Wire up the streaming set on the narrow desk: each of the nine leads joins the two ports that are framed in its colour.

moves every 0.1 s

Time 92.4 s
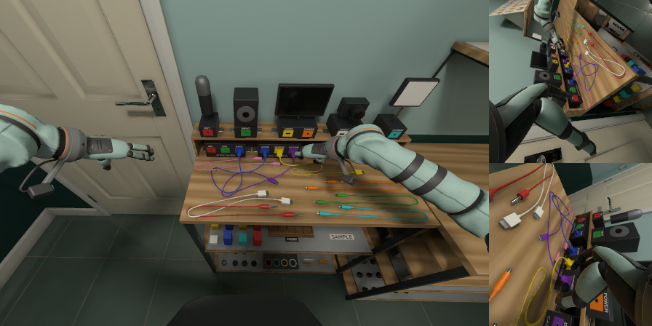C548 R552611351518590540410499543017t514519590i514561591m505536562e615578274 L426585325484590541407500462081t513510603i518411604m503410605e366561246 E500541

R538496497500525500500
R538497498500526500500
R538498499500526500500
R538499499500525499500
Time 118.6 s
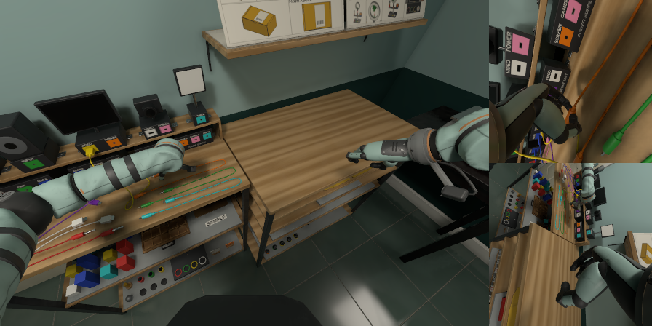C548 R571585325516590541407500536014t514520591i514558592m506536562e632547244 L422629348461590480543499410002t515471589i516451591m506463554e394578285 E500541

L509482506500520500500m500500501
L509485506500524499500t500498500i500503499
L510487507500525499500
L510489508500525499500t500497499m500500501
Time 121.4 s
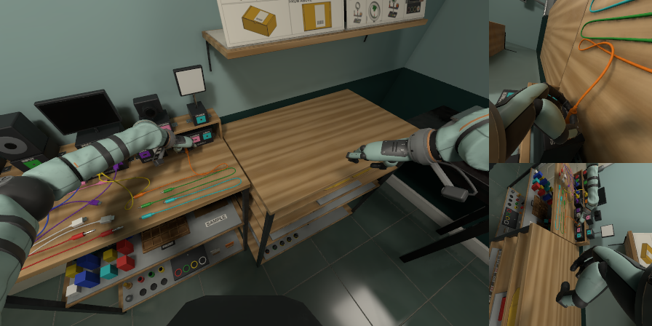C548 R571585325516590541407500536014t514520591i514558592m506536562e632547244 L440629379481591537411499455002t514472590i515451591m506463555e396572289 E500541

hold
L498497502499500499500t501495498i501505498m500500501
L497496505499500498500t501493498i501507497m500499500
L497496505499500498500m500499499
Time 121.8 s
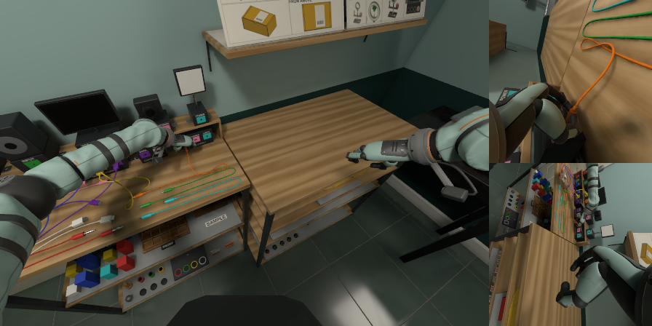C548 R571585325516590541407500536014t514520591i514558592m506536562e632547244 L439628380482592536410500455002t514472590i515452591m506463555e397573290 E500541

L497496504m500499498
L497497504
L498498503
L498498503
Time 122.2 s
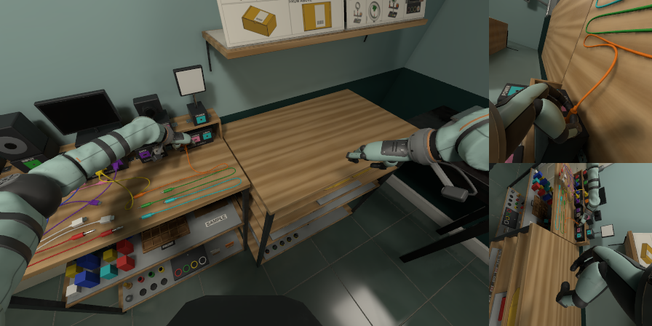C548 R571585325516590541407500536014t514520591i514558592m506536562e632547244 L438628382483592535410500455002t515471591i515452592m506462553e399573291 E500541

L497498502
Lt500493497i501508496
L498499500t500491496i502509495
Lt500490495i502510494
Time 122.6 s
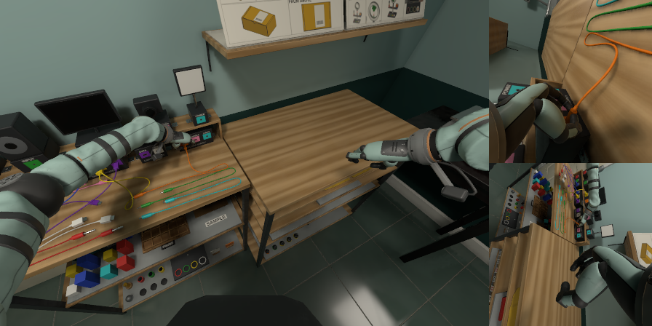C548 R571585325516590541407500536014t514520591i514558592m506536562e632547244 L438628383483592535410500456002t515471591i515452592m506462553e399573292 E500541

Lt501489494i503511493
Lt501487493i503513492
Lt501486492i503514490
hold
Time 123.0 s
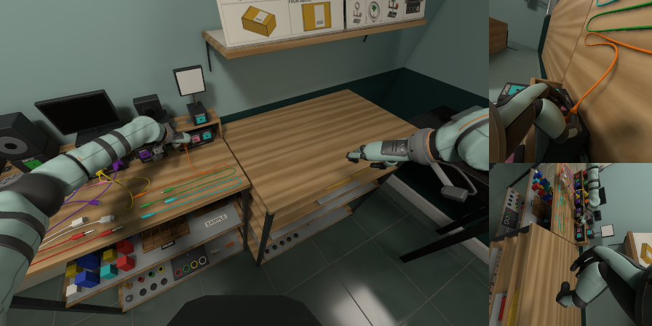C548 R571585325516590541407500536014t514520591i514558592m506536562e632547244 L438628383483592535410500456002t515471591i515452592m506462553e400573292 E500541

hold
L498499501500502500500t502482489i504517487
L498499502500504500500t502481488i504518486
L497499502500504500500t502480488i504519486
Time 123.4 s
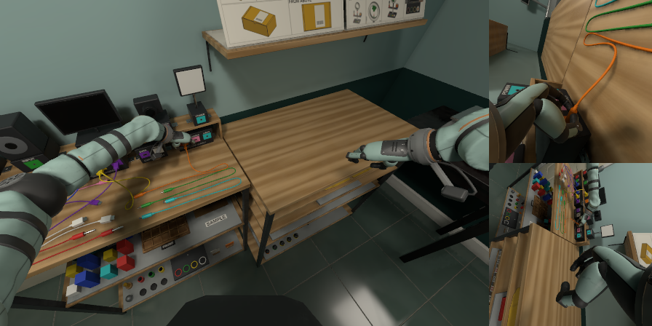C548 R571585325516590541407500536014t514520591i514558592m506536562e632547244 L438628384483592536410500457002t515471590i516452591m506462553e401573292 E500541

L496499503500504500500
L496499504500504499500
L496499504500504499500
L495499503500504500500
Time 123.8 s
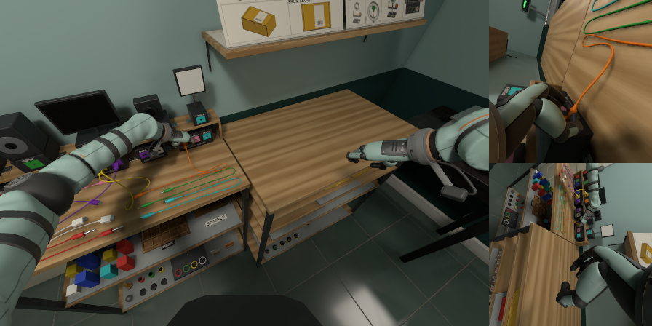C548 R571585325516590541407500536014t514520591i514558592m506536562e632547245 L437628385487592537407501464001t517471591i515452591m506462553e403574293 E500541

L495499503500503500500
L495499504500502500500
L495499505
hold
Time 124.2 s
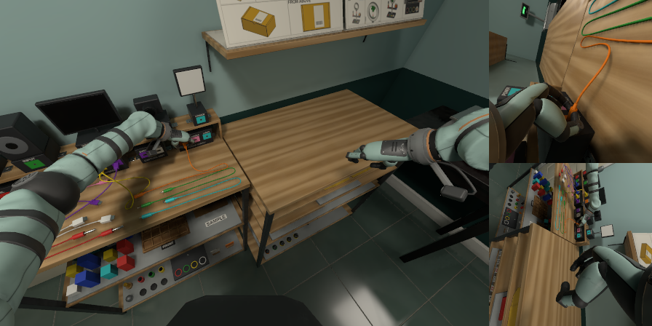C548 R571585325516590541407500536014t514520591i514558592m506536562e632548245 L437628386488592537405500468000t519470590i515452591m506462553e404575295 E500541

Lt499481487i504518487
hold
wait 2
L497499501
L498499498
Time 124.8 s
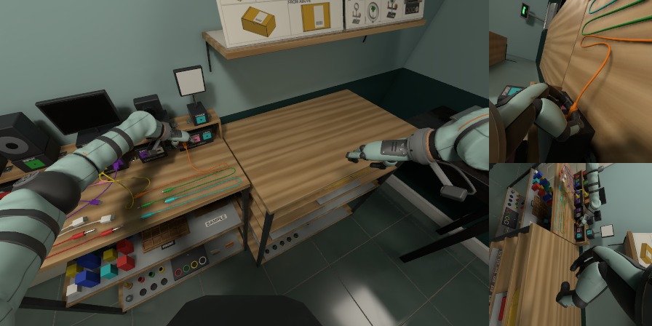C548 R571585325516590541407500536014t514520591i514558592m506536562e632548245 L437628386488592537405500468000t519470590i516452591m506462553e404575295 E500541

L498499497
L499500496t499486491i503515491
Lt500495497i501506497
Lt501501500i501500500
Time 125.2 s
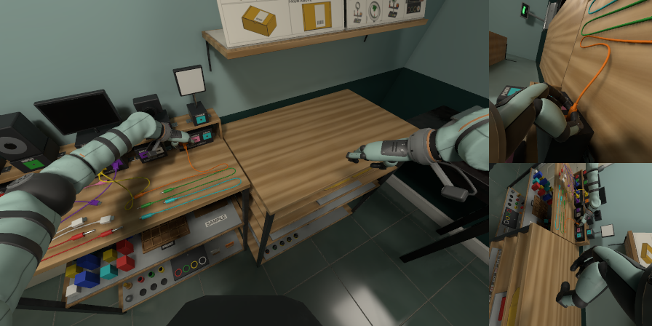C548 R571585325516590540407500536014t514520591i514558592m506536562e632547244 L437628385488592537405501468000t518470590i515452592m506462553e403575293 E500541

Lt501501500i500499500
Lt501502500i500498500
Lt501502500i500498499
Lt500506500i500494499m500500501
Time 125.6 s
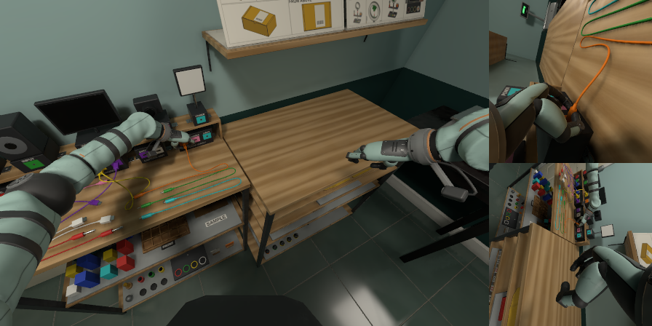C548 R571585325516590540407500536014t514520591i514558592m506536562e632547244 L437628385488592537405500467004t519472590i515449592m506462553e403575293 E500541

Lt497505500i499494499m500501504
Lt496504500m500502506
Li499499500m500501506
L500496498m500500505
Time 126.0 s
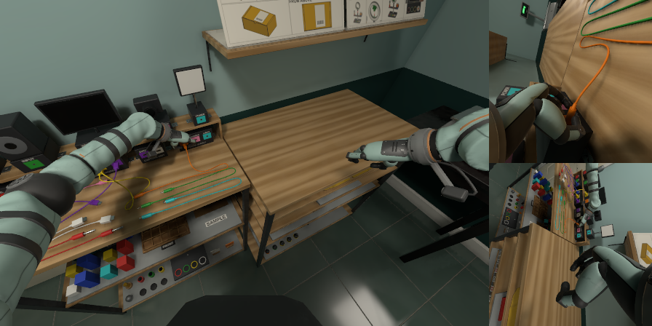C548 R571585325516590541407500536014t514520591i514558592m506536562e632547244 L437628384488592537405501467011t516477590i515443591m506464558e403575293 E500541

L503491491i500501501e490493497
L507484482t499500500m500500502
L510475474
L510467469500499500500t499501500
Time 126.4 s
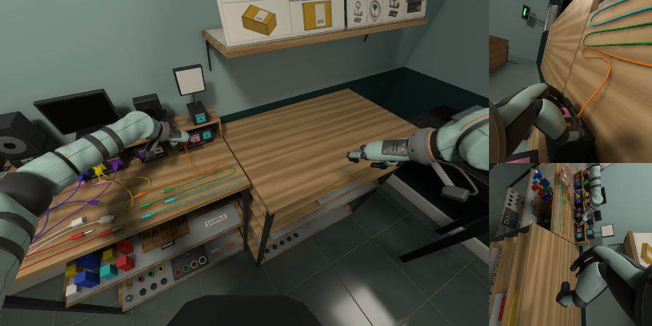C548 R571585325516590540407500536014t514520591i514558592m506536562e632547244 L440621378487592537406500467011t515477590i514444592m506464562e395569289 E500541

L502466469500493500500
L493469472500486500500
L488474477500480500500
L486479480499476501500i500499500
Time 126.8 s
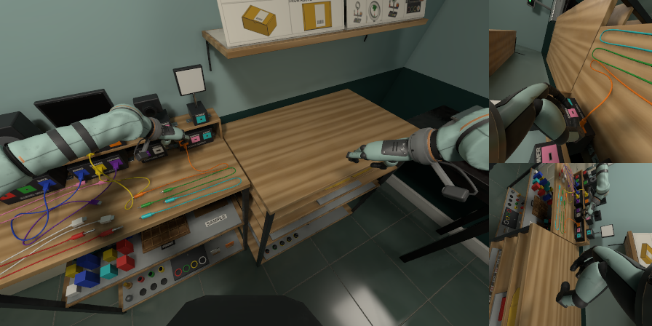C548 R571585325516590541407500536014t514520591i514558592m506536562e632547244 L439610367482592536411500454011t514478590i514444592m506464562e384559282 E500541

L486481482500474501500
L485481483500474501500
L484482482500474500500
L484484481501474500500
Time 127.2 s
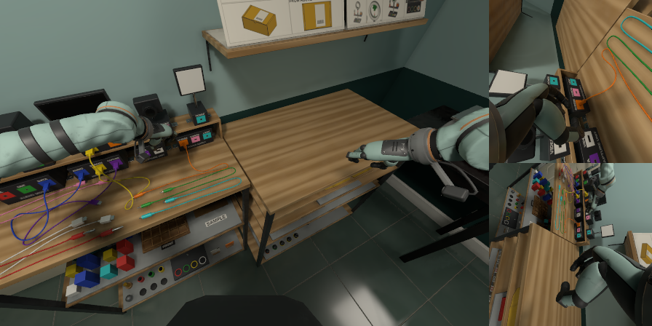C548 R571585325516590541407500536014t514520591i514558592m506536562e632547244 L431601358467591524439499421012t514478590i514443592m506464562e379552277 E500541

L483488480501474501500
L481493479500474501500
L481498479500474500500
L482504479500473500500
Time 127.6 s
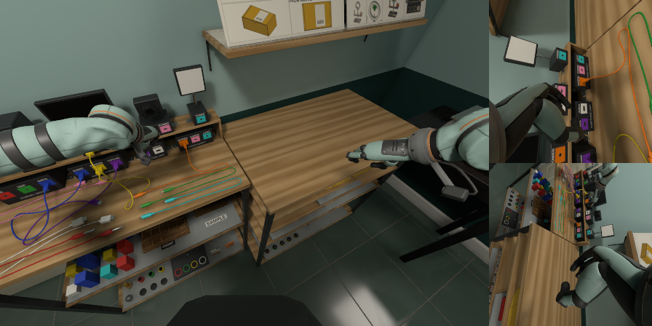C548 R571585325516590541407500536014t514520591i514558592m506536562e632547244 L423598349460591511474500403012t514478590i514443592m506464562e377549274 E500541

L482509480499473501500
L483513481499474501500
L484516482500474501500
L484518483500474501500
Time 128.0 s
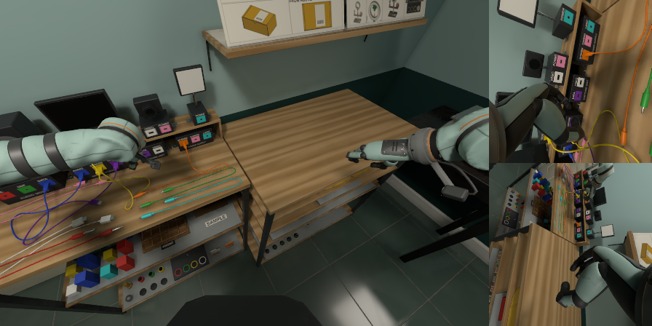C548 R571585325516590541407500536014t514520591i514558592m506536562e632547244 L415604340458590494513500401012t514478590i514443592m506464562e378550275 E500541

L485518484500474501500
L486518484500476501500
L488519486500480501500
L489520488500484500500
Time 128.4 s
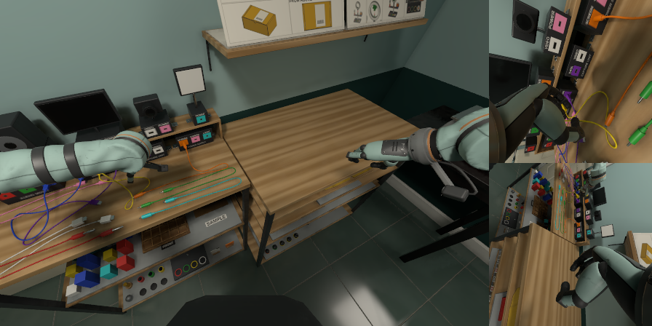C548 R571585325516590541407500536014t514520591i514558592m506536562e632547244 L410612334461590481544500410012t514478590i514443592m506464562e379554277 E500541

L491523490500491500500
L493526492
L497521495
L499515498
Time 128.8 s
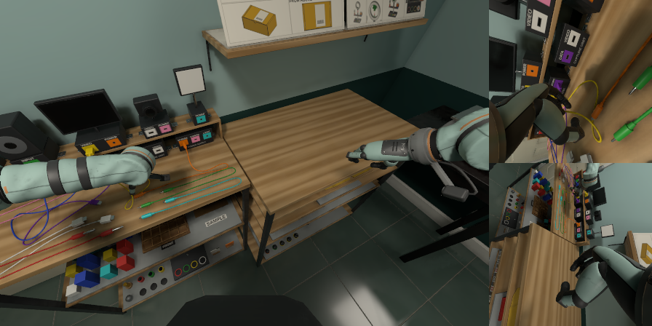C548 R571585325516590541407500536014t514520591i514558592m506536562e632547244 L407623330463590476554500416012t514478590i514443592m506464562e380558277 E500541

L500508499e503502503
hold
hold
hold
hold
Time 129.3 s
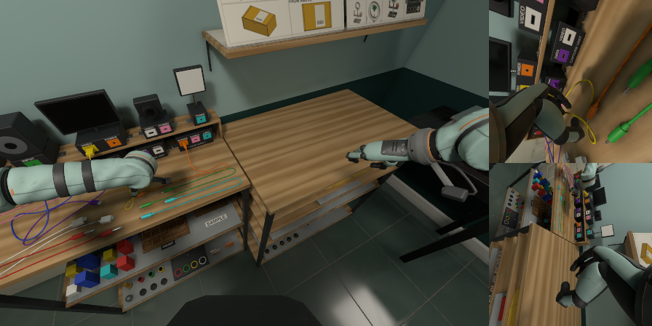C548 R571585325516590541407500536014t514520591i514558592m506536562e632547244 L406626331463590477554500416012t514478590i514443592m506464562e380559277 E500541

L502507500t500499500i500501499
L505517501499499499500t500497499i500504498
L505521502t500499500i500501500
L504519501500499500500t500498499i500502499
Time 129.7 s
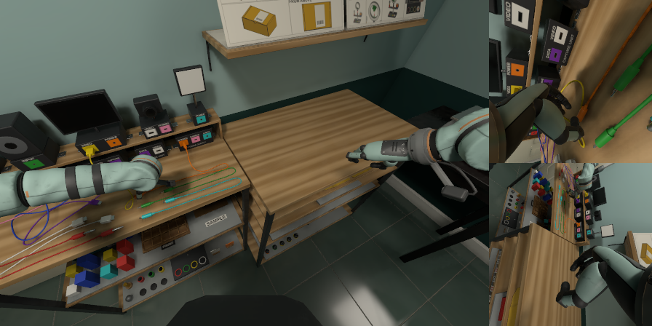C548 R571585325516590541407500536014t514520591i514558592m506536562e632547244 L408632331464590475555499416009t514476590i515446591m506464562e382563279 E500541

L502515500t500496499i500504499m500500498
L500510499t500501500i500500501m500500501
Lt500499500i500502500m499500500
L500501498t500501501i500498501m500500501
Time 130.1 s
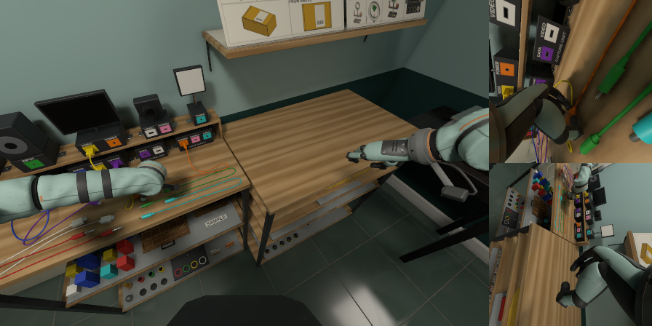C548 R571585325516590541407500536014t514520591i514558592m506536562e632547244 L409637332463590475555500417007t514475589i515447590m505464562e383566280 E500541

Lt500499501i500501501m500500501
Lt500496501i500503501
hold
Li500504501
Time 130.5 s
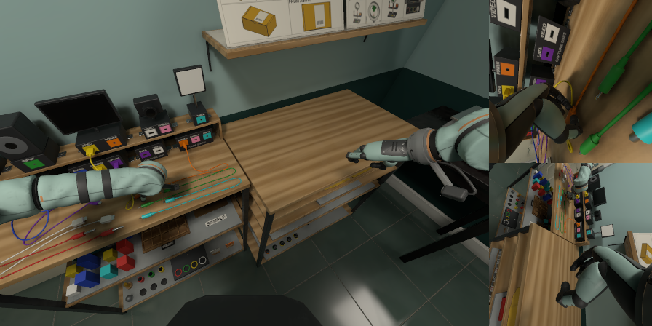C548 R571585325516590541407500536014t514520591i514558592m506536562e632547244 L409637332463590476555500417004t514472591i515448591m505464562e383566280 E500541

Lt500497500i500499501
hold
Lt500497500
Lt500501499i500503500m500500499
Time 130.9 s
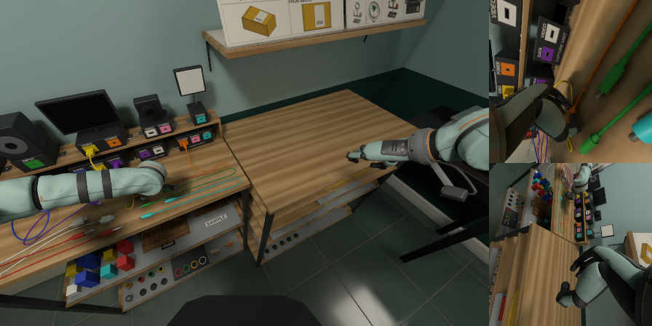C548 R571585325516590541407500536014t514520591i514558592m506536562e632547245 L409637332463590476555500417002t515470591i515447591m505464563e383566280 E500541

Lt501498498i501505499m500500498
Lt501496497i501508498m500500497
Lm500500497
Lm500500497
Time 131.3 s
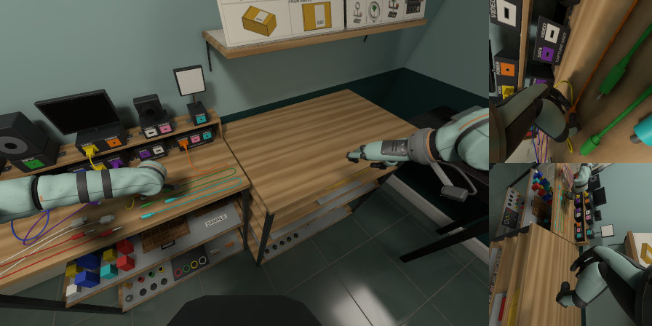C548 R571585325516590541407500536014t514520591i514558592m506536562e632547244 L408637332463590476555500417001t515469590i515449591m505464559e383566280 E500541

Lm500500497
hold
Lm500500497
L500501498
L501499499t500496498m500500497
L503498500
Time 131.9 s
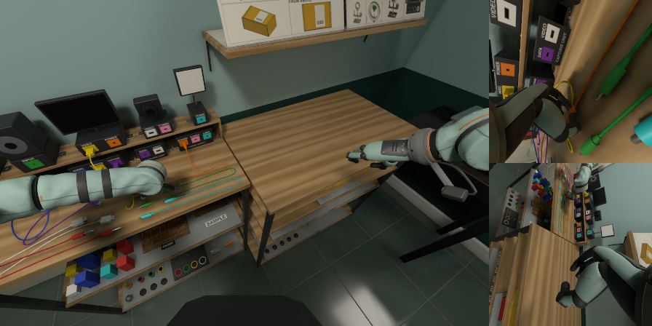C548 R571585325516590541407500536014t514520591i514558592m506536562e632547244 L409636332463590476555500417001t515470590i515449591m506464555e384566280 E500541

L506498502
L509498504
L510498505t500494497i501507497m500499499
L509499504
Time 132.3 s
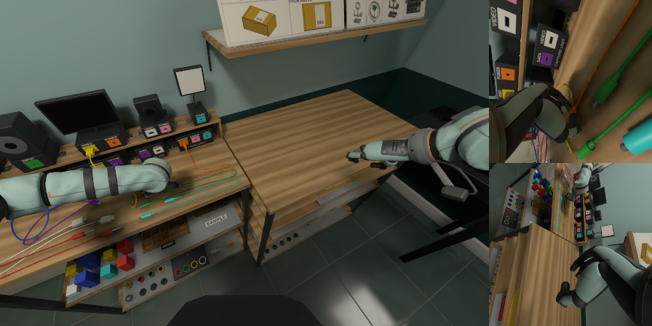C548 R571585325516590541407500536014t514520591i514558592m506536562e632547244 L412636334464590475555499417001t515470590i515450592m506463554e386567282 E500541

L507500503
L504501501t501494497
L501501500t501497498i501504498m500500502
L500502500t500501500i500500499m500500505
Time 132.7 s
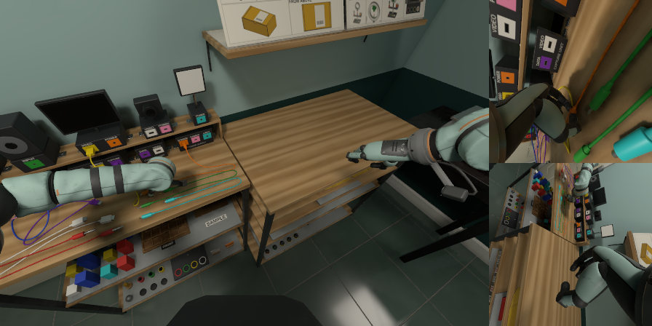C548 R571585325516590541407500536014t514520591i514558592m506536562e632547244 L414636335463590475555499417001t515470590i515450592m506463553e387568284 E500541

L500502499t500505500i500497500
L500502499i500496501m500500505
Lt500498499i500501500m500501505
Lt501493499i501504500m500501502
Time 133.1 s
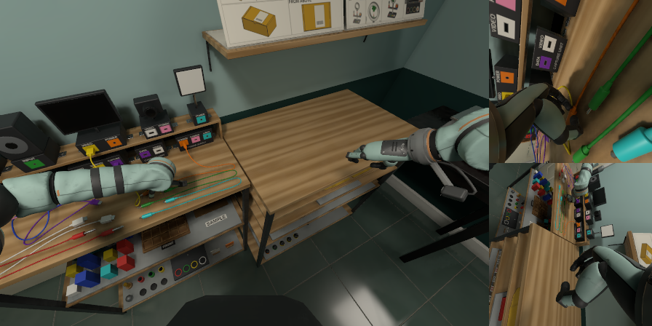C548 R571585325516590541407500536014t514520591i514558592m506536562e632547245 L414637335463590476555500417005t515474590i515449590m506463560e387568284 E500541

Lt501491498i501506499m500500498
Lt500501501i500499502m500500502
Lt500499499i500501500m500500502
Lt500496498i500504499m499500500
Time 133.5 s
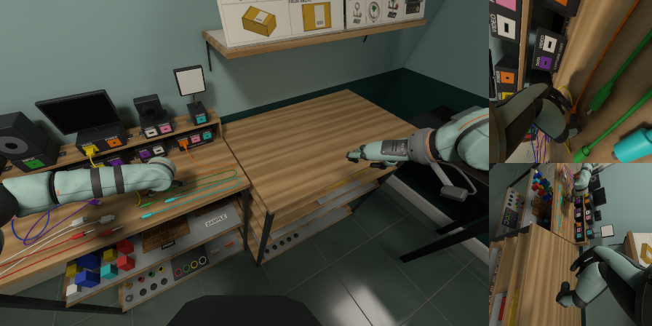C548 R571585325516590541407500536014t514520591i514558592m506536562e632547245 L414637335463590476555500417002t515472590i515450591m506464561e387568284 E500541

Lt501494497i501505498m500500497
hold
Lm500500497
Lm500500497
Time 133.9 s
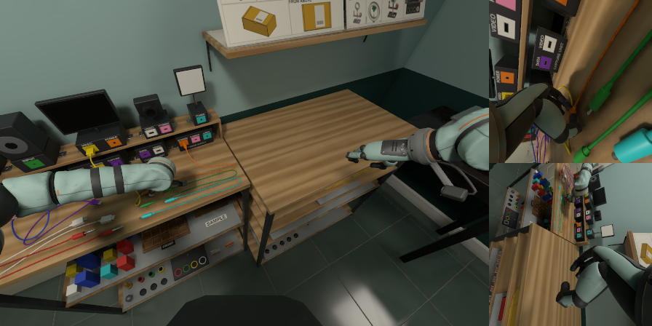C548 R571585325516590541407500536014t514520591i514558592m506536562e632547245 L414637335463590476555500417001t515471590i515450590m505464558e388568284 E500541

hold
Lm500500497
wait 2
L500498498m500499498
L501495498
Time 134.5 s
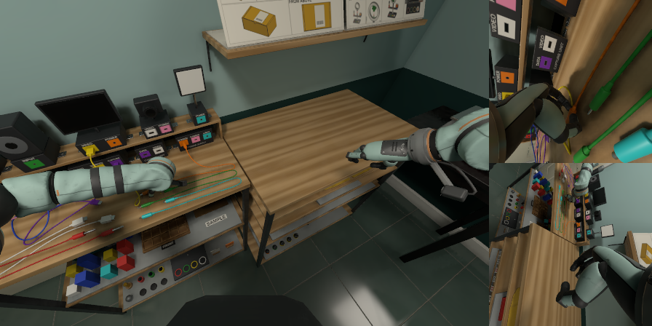C548 R571585325516590541407500536014t514520591i514558592m506536562e632547245 L414636335464590475555500417002t515471590i515450590m505463554e387568284 E500541

L502492500
L503490502
L505491503
L507493504
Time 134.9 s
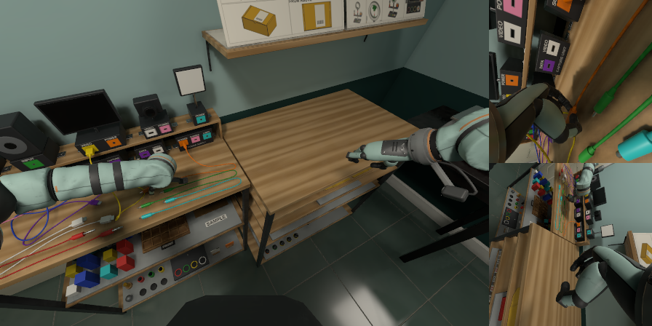C548 R571585325516590541407500536014t514520591i514558592m506536562e632547244 L415633336464590475555499416002t515471590i515450591m505463553e388566284 E500541

L505495502
hold
hold
hold
hold
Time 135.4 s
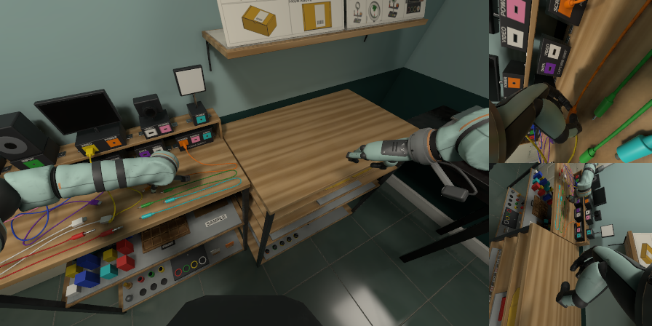C548 R571585325516590541407500536014t514520591i514558592m506536562e632547244 L417632337464590475555499417002t515471590i515450591m505463553e389566285 E500541

L501489500
L501479500
L498473500500503500500
L496470501500507500500
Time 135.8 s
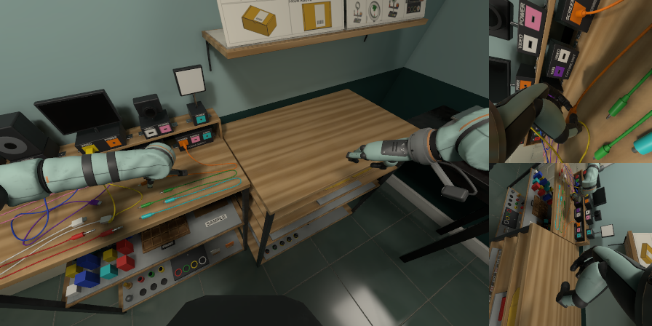C548 R571585325516590541407500536014t514520591i514558592m506536562e632547244 L417625337463590476553499415002t515471590i515450591m505463553e387562285 E500541

L495474502500514500500
L494481502500521500500
L493486501500525500500
L492487501500526500500
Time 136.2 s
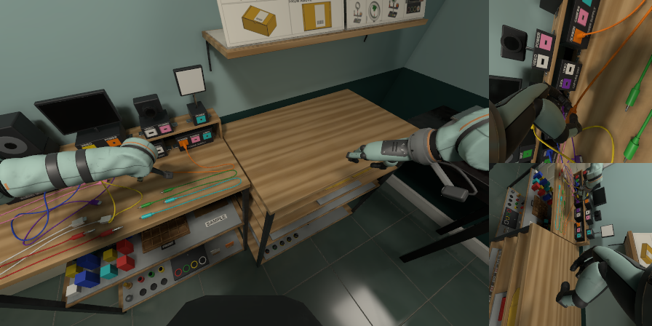C548 R571585325516590541407500536014t514520591i514558592m506536562e632547244 L414616339457590490522499403002t515471590i515450591m505463553e380557278 E500541

L492486501500526500500
L491486502500526500500
L490488502500525500500
L490489502500525500500
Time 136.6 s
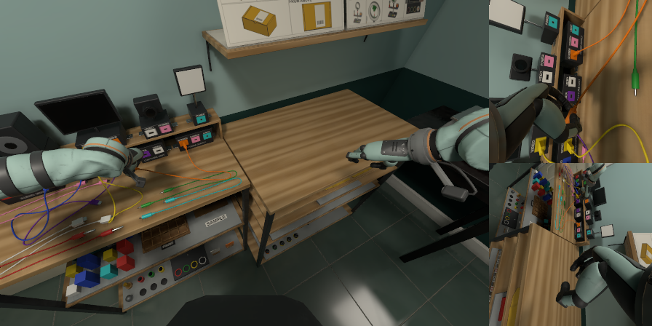C548 R571585325516590541407500536014t514520591i514558592m506536562e632547244 L410611341456590507484500401002t515471590i515450591m505463553e373551267 E500541

L489489502500526500500
L488490503500526499500
L487491503499526499500
L487493504499526500500
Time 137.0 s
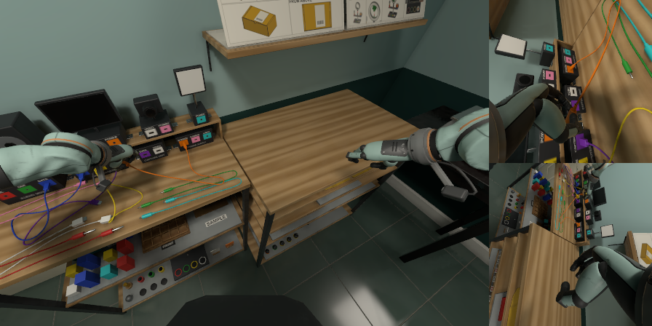C548 R571585325516590541407500536014t514520591i514558592m506536562e633547244 L405607343462590522447499415002t515471590i515450591m505463553e369544257 E500541

L487495504500526500500
L486497504500527499500
L486497505500526499500
L486497506501523500500
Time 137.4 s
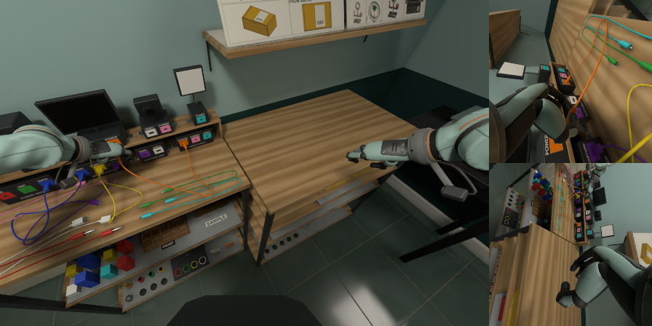C548 R571585325516590541407500536014t514520591i514558592m506536562e633547244 L399606346474590535419500441002t515471590i515450591m505463553e368540254 E500541

L487498507501519500500
L488499509501516500500
L489499514500509500500e503510512
L490498518500503500500e505509515
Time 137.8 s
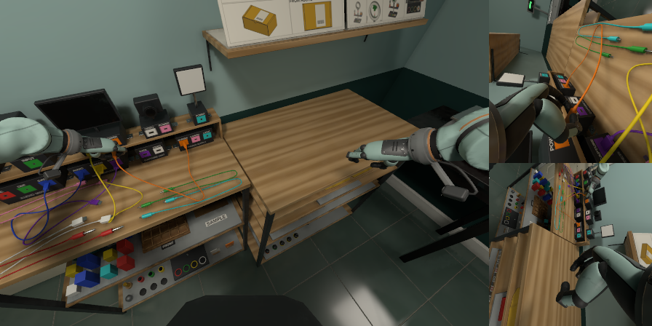C548 R571585325516590541407500536014t514520591i514558592m506536562e633547244 L394606351481590540410500456002t515471590i515450591m505463553e368543256 E500541

L493498515e505506514
L495498509e503505508
L498499504e502504505
L500499500
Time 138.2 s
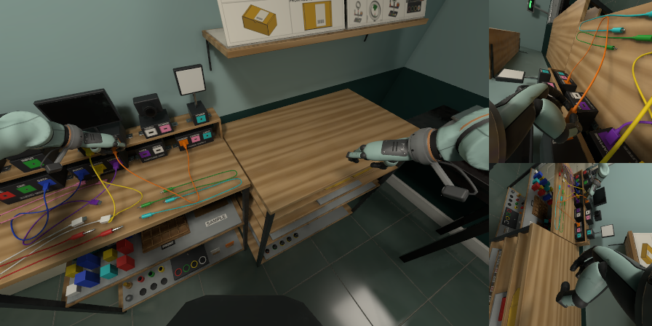C548 R571585325516590540407500536014t514520591i514558592m506536562e633547244 L392606355481590540410500457002t515471590i515450591m505463553e370546260 E500541

hold
hold
hold
hold
hold
L500498499
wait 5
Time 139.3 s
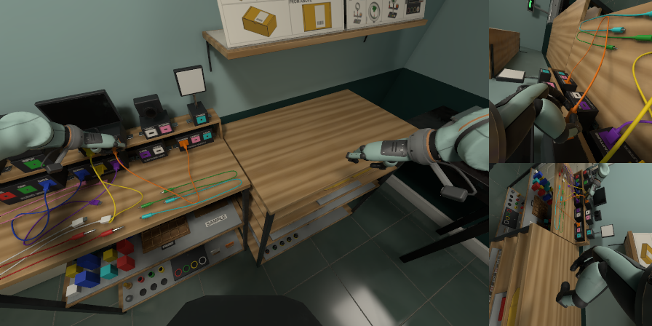C548 R571585325516590541407500536014t514520591i514558592m506536562e633547244 L392606355481590540410500457002t515471590i515450591m505463553e370546260 E500541

L499498502497501499500
L498499504495503498500
L498499504495503497500
L498499503495502498500
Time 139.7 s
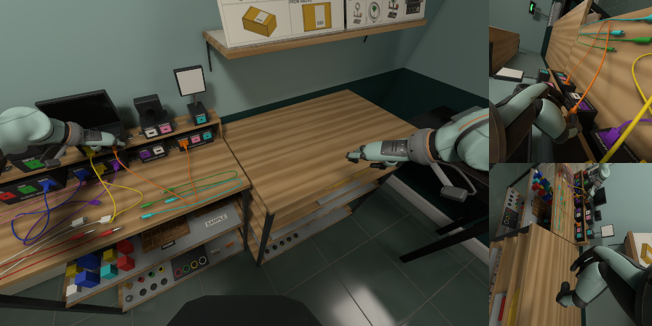C548 R571585325516590541407500536014t514520591i514558592m506536562e633547244 L391606357484592535409500459002t515471590i515450591m505463553e371548264 E500541

L500499501497501499500
hold
L500498499
hold
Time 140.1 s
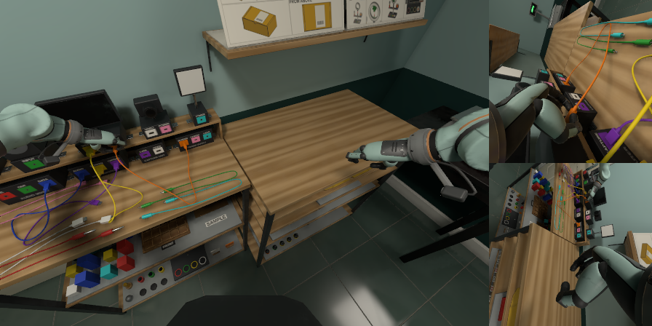C548 R571585325516590541407500536014t514520591i514558592m506536562e633547244 L391607357486593533408500460002t515471590i515450591m505463553e372549265 E500541

hold
hold
hold
L500499499t500493497i501507497
L499500499
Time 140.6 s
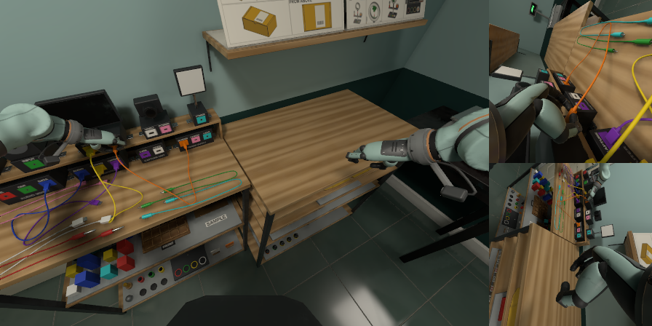C548 R571585325516590541407500536014t514520591i514558592m506536562e633547244 L391607358486593533408500460002t515471590i515451591m505463553e372549265 E500541

L499499501
L499498502
L499498502
L498498502
